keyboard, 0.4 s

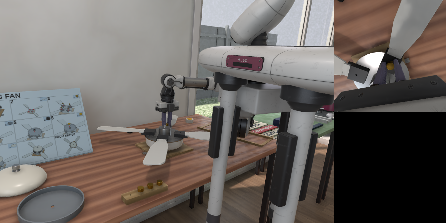R 11 385 1219, 0 100 2, 85 -1 52, 20. Base. Camera 490, 1 25 97, 100 -4 0

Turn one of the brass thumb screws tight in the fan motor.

> a1 e6 x8
